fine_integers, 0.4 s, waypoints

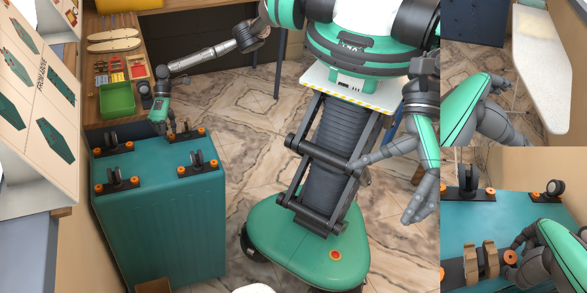R 288 -504 734, -7 24 -97, 96 26 0, 18, tips 15 24 124, 15 70 126, 6 44 74, -10 40 66, -22 39 60. L 482 212 1110, 59 -40 -70, -36 -91 21, 96, tips 15 12 123, 21 -106 124, 4 -106 125, -13 -107 122, -28 -104 102. Base. Camera 944 231 1568, -58 -45 -68, -60 80 -2
28784,-50351,73350,-17787,-23276,-2204,1772,1458,2398,12408,1506,6978,12565,629,4363,7395,-981,3995,6583,-2172,3938,5950,48230,21165,110963,25988,-3887,9909,9600,1509,1197,12310,2111,-10564,12424,396,-10617,12530,-1255,-10691,12154,-2812,-10439,10221,0,0,0

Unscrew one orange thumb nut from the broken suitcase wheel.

28854,-50326,73210,-17820,-23240,-2258,1732,1473,2405,12410,1489,6934,12561,623,4385,7411,-985,4038,6599,-2158,3940,5960,48318,21106,110934,25997,-3889,9900,9600,1506,1195,12310,2112,-10562,12425,396,-10616,12531,-1257,-10692,12153,-2813,-10438,10222,3,-1,-2
